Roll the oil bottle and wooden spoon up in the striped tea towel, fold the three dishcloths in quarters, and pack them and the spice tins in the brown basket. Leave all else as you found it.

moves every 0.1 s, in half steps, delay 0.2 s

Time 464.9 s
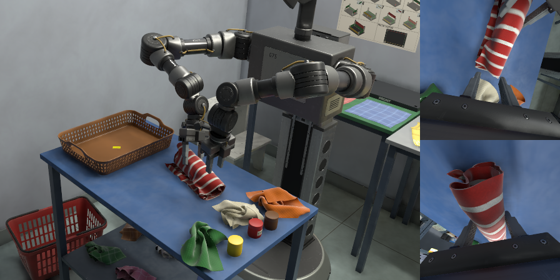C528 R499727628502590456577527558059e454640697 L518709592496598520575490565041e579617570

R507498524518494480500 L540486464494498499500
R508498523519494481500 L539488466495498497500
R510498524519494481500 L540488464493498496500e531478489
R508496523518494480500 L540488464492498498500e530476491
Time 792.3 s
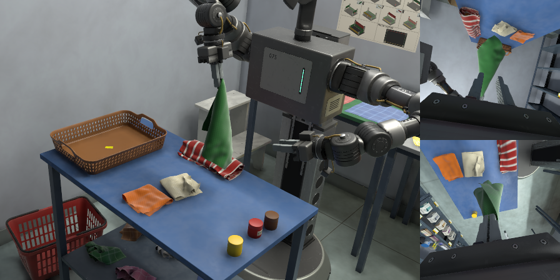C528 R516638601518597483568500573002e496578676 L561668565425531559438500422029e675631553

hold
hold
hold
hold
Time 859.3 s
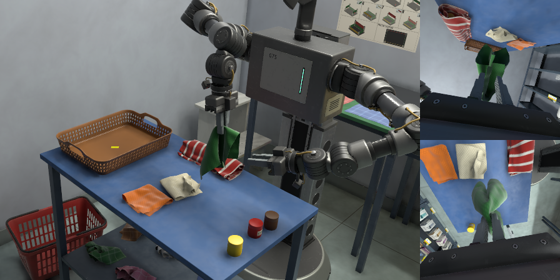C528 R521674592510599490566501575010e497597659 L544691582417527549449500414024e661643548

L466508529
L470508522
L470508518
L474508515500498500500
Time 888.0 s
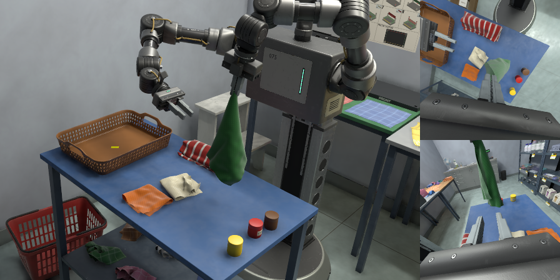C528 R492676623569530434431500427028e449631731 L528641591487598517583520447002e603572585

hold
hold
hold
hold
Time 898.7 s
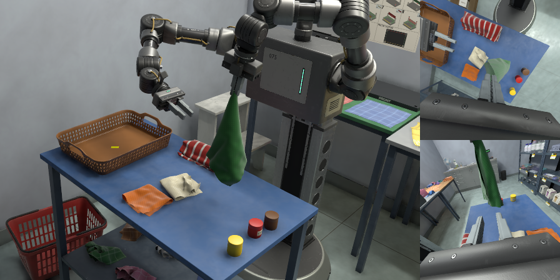C528 R492676623569530434431500427028e449631731 L528641591487598517583520447002e603572585

hold
hold
hold
hold
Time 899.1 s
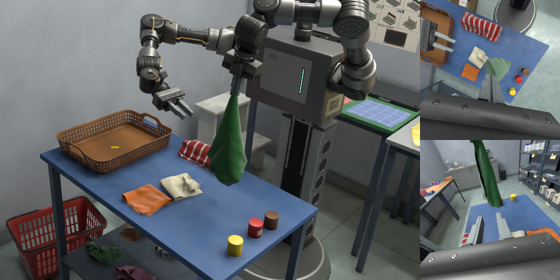C528 R492676623569530434431500427028e449631731 L528641591487598517583520447002e603572585

hold
hold
hold
hold
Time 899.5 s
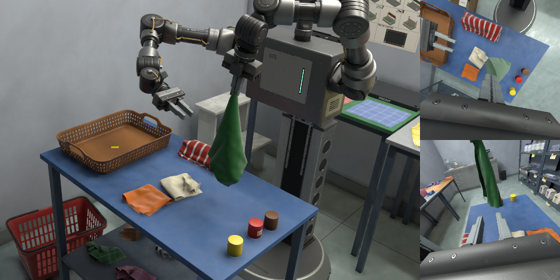C528 R492676623569530434431500427028e449631731 L528641591487598517583520447002e603572585

hold
hold
hold
hold
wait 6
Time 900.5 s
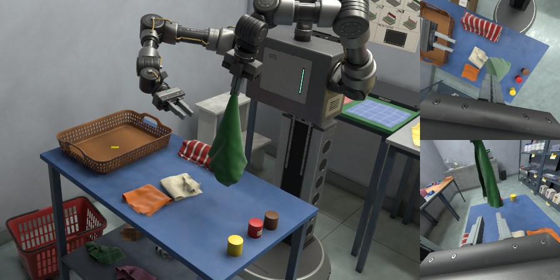C528 R492676623569530434431500427028e449631731 L528641591487598517583520447002e603572585

hold
hold
hold
hold
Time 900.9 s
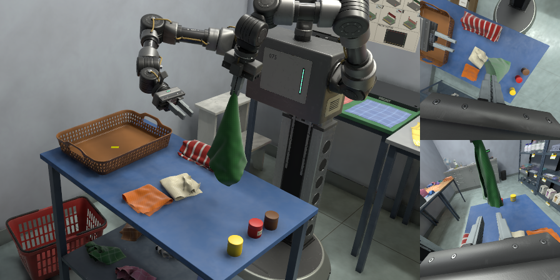C528 R492676623569530434431500427028e449631731 L528641591487598517583520447002e603572585

hold
hold
hold
hold
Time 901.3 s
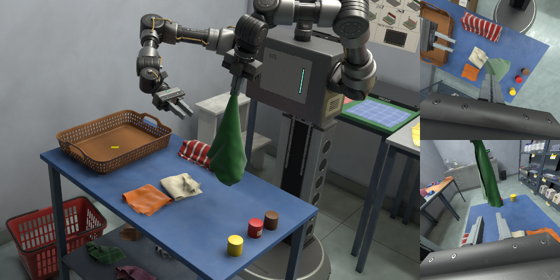C528 R492676623569530434431500427028e449631731 L528641591487598517583520447002e603572585

hold
hold
hold
hold
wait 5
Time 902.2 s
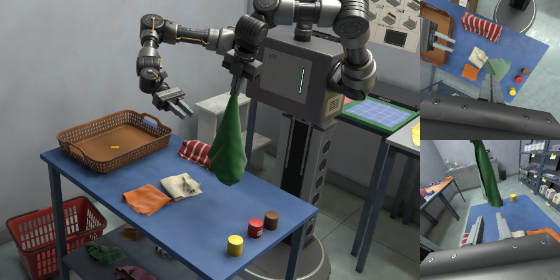C528 R492676623569530434431500427028e449631731 L528641591487598517583520447002e603572585

hold
hold
hold
hold
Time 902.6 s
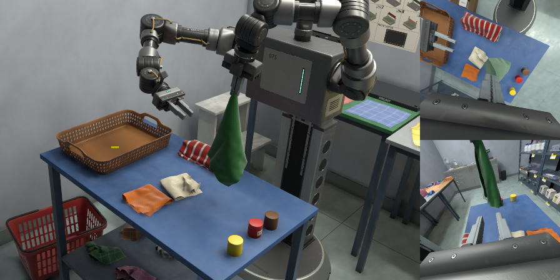C528 R492676623569530434431500427028e449631731 L528641591487598517583520447002e603572585

hold
hold
hold
hold
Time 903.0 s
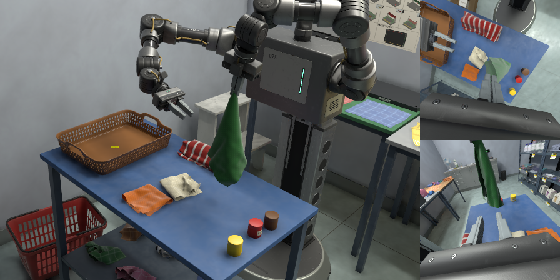C528 R492676623569530434431500427028e449631731 L528641591487598517583520447002e603572585

hold
hold
hold
hold
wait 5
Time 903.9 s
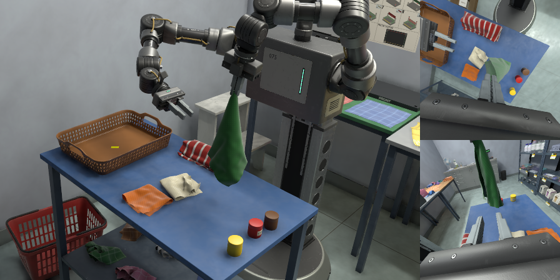C528 R492676623569530434431500427028e449631731 L528641591487598517583520447002e603572585

hold
hold
hold
hold
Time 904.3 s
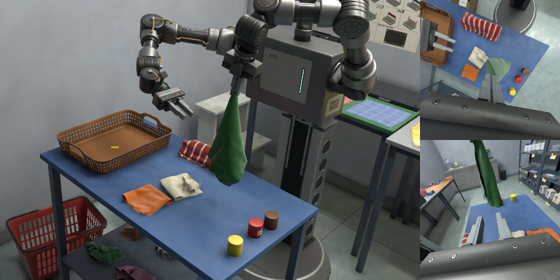C528 R492676623569530434431500427028e449631731 L528641591487598517583520447002e603572585

hold
hold
hold
hold
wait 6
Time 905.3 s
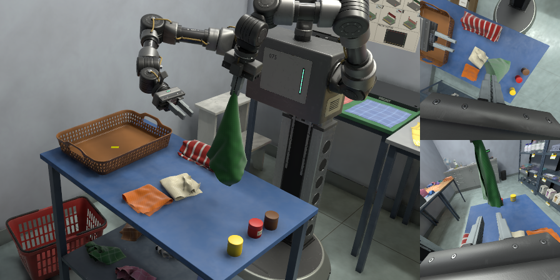C528 R492676623569530434431500427028e449631731 L528641591487598517583520447002e603572585

hold
hold
hold
hold
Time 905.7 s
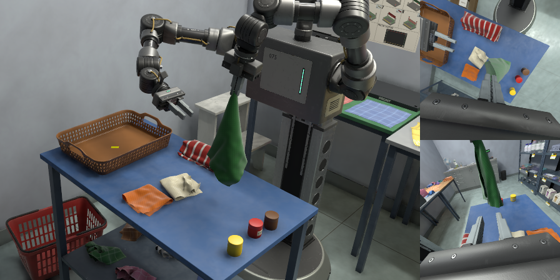C528 R492676623569530434431500427028e449631731 L528641591487598517583520447002e603572585

hold
hold
hold
hold
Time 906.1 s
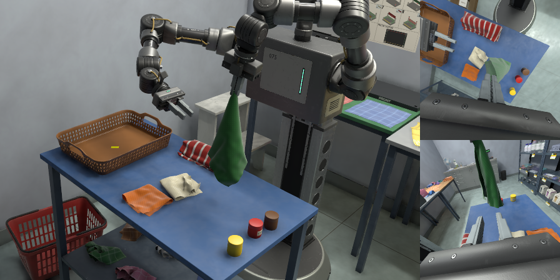C528 R492676623569530434431500427028e449631731 L528641591487598517583520447002e603572585

hold
hold
hold
hold
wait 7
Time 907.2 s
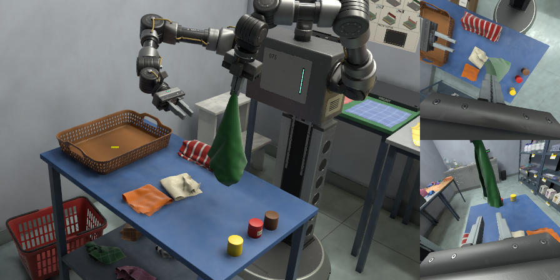C528 R492676623569530434431500427028e449631731 L528641591487598517583520447002e603572585

hold
hold
hold
hold
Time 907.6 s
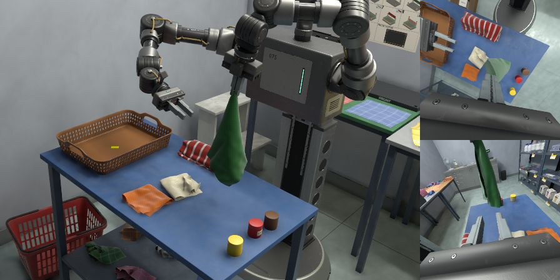C528 R492676623569530434431500427028e449631731 L528641591487598517583520447002e603572585

hold
hold
hold
hold
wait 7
